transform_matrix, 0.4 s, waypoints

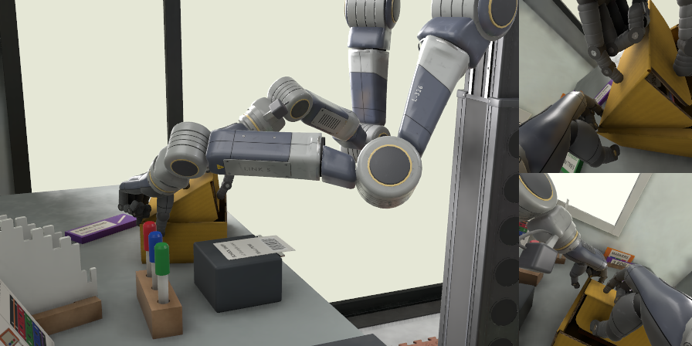R 486 7 131, 33 20 -92, 94 -15 30, 34, tips 15 11 124, 15 76 125, 6 44 67, -10 42 59, -22 40 54. L 588 34 66, 16 -20 -97, -38 89 -25, 32, tips 15 -14 124, 15 -79 126, 6 -44 74, -10 -40 66, -22 -39 60. Base. Camera 614 1130 444, -20 -95 -25, -98 20 0
right matrix: 0.074 0.942 0.326 0.486 0.968 -0.146 0.204 0.007 0.240 0.301 -0.923 0.131; gripper: 0.034; thumb: 0.015 0.011 0.124; index: 0.015 0.076 0.125; middle: 0.006 0.044 0.067; ring: -0.010 0.042 0.059; little: -0.022 0.040 0.054
left matrix: -0.909 -0.384 0.160 0.588 -0.411 0.889 -0.200 0.034 -0.065 -0.247 -0.967 0.066; gripper: 0.032; thumb: 0.015 -0.014 0.124; index: 0.015 -0.079 0.126; middle: 0.006 -0.044 0.074; ring: -0.010 -0.040 0.066; little: -0.022 -0.039 0.060
base: 0.000 0.000 0.000

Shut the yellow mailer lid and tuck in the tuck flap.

right matrix: 0.043 0.900 0.433 0.476 0.970 -0.142 0.198 0.008 0.239 0.412 -0.879 0.115; gripper: 0.032; thumb: 0.015 0.013 0.124; index: 0.015 0.078 0.125; middle: 0.006 0.044 0.072; ring: -0.010 0.041 0.063; little: -0.021 0.040 0.057
left matrix: -0.912 -0.379 0.156 0.586 -0.405 0.892 -0.199 0.033 -0.064 -0.245 -0.967 0.064; gripper: 0.030; thumb: 0.015 -0.014 0.125; index: 0.017 -0.074 0.125; little: -0.021 -0.039 0.060
